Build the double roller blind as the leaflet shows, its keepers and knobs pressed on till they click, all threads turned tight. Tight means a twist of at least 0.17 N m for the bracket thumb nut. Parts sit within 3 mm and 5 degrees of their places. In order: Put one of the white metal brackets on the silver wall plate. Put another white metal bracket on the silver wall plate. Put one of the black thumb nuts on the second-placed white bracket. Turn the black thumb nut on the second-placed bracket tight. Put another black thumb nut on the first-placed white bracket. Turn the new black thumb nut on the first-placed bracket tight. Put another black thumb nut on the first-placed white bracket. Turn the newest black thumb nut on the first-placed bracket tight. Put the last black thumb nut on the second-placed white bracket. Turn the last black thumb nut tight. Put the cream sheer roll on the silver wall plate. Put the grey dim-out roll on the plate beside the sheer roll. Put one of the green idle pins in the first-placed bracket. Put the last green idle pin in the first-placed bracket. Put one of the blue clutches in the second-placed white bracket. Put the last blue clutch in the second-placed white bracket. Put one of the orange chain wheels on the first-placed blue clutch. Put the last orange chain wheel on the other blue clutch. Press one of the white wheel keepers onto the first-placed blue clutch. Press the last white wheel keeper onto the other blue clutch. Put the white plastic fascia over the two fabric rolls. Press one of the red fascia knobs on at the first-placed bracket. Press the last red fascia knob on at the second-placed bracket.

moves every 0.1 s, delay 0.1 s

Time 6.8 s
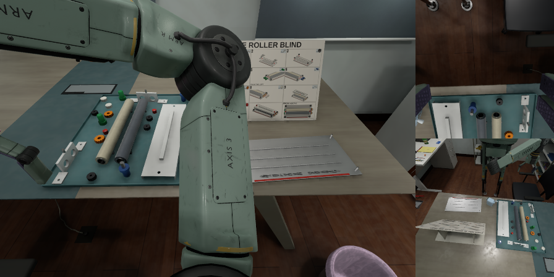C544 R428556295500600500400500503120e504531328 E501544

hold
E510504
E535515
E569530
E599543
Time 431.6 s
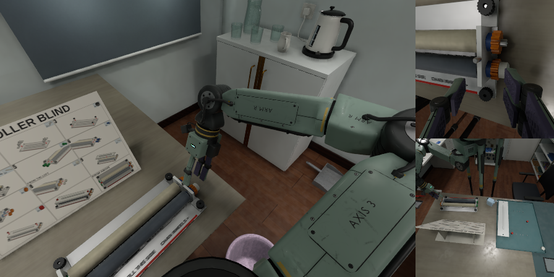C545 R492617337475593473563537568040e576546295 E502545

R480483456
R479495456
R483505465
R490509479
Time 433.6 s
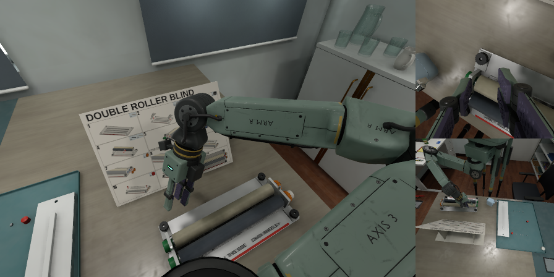C545 R482614316475593472563537568033e577544292 E502545

B495530552
B496524542
B497516528
B498508516
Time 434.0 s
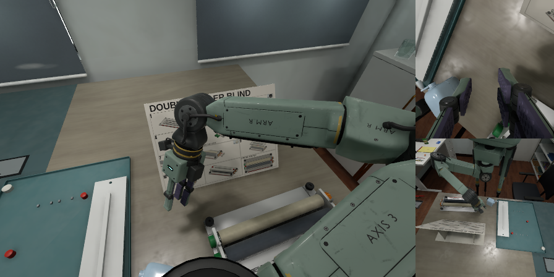C545 R482614316475593472563537568033e577544292 E502545

hold
hold
hold
hold
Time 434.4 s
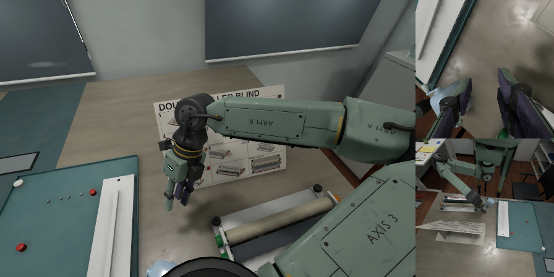C545 R482614316475593472563537568033e577544292 E502545

hold
R485501503499507498500e493507516
R469502507498514496500e483504530
R454503510497520495500e470504543
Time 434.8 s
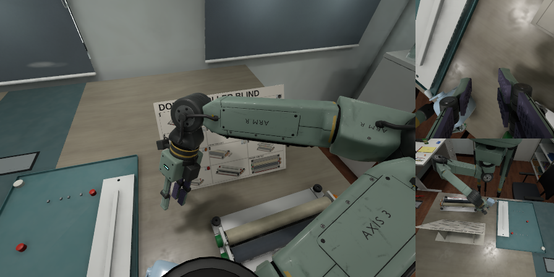C545 R476614317475593473570536561033e574546298 E502545

R445504512496525494500e461500547
R441504512496527494500e456502547
R440504514496527494500e452499543
R442504513496526495500e451504538
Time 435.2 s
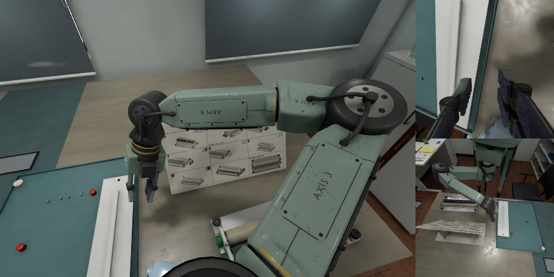C545 R452616323475594477590532529033e555546318 E502545

R440504513496528495500e447499533
R442504513497527495500e446497527
R440503513497528495500e445502525
R442503513497527496500e445502519
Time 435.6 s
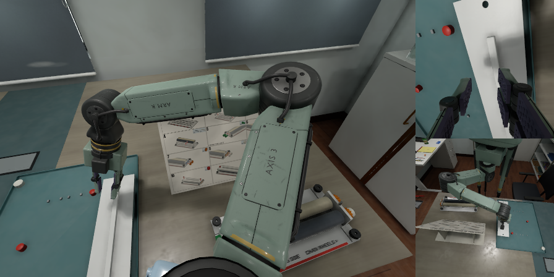C545 R427618328475595481597524490033e532547331 E502545

R440504513496528496500
R441504513496528497500
R441503513497528497500
R442503514497527497500
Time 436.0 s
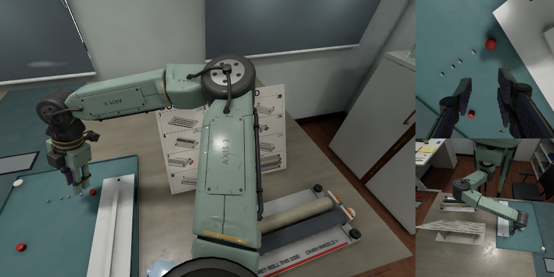C545 R402619333474595486586516451033e507545335 E502545

R441504514496527497500
R442504514496528498500
R441504513497528498500
R441503513497528498500
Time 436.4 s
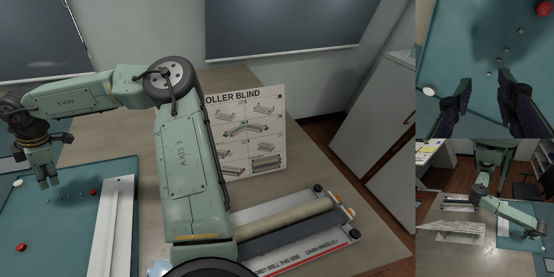C545 R377621339474596490560508421033e481546333 E502545

R441504513496528499500
R442504514496528499500
R447504513497525499500
R459503510498519500500
